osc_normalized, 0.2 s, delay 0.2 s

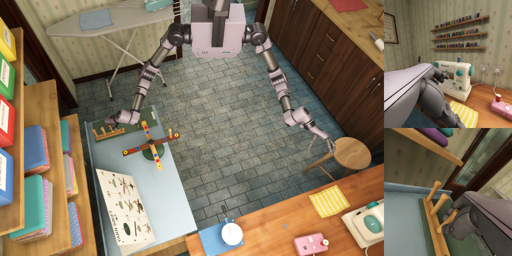R 314 -681 76, 2 -12 -99, -41 -91 11, 7, tips 14 37 124, 22 59 125, 5 59 125, -11 41 60, -27 37 54. L 590 559 294, 70 5 -71, -29 -89 -35, 96, tips 15 12 123, 26 -105 124, 5 -106 125, -16 -106 122, -40 -102 103. Base. Camera 1272 -107 1573, -54 -2 -84, -1 100 -1

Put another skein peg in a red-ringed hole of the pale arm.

[0.120, 0.167, 0.130, 0.002, 0.005, 0.065, 1.00, 0.000, 0.000, 0.000, 0.000, 0.000, 0.000, 0.000, 0.000, 0.000, 0.000, 0.006, -0.010, -0.001, 0.005, -0.006, 0.000, 0.000, 0.000, 0.000, 0.000, 0.000, -1.00, 0.000, 0.000, 0.000, 0.000, 0.000, 0.000, 0.000, 0.000, 0.000, 0.000, 0.000, 0.000, 0.000, 0.000, 0.000, 0.000, 0.000, 0.000]
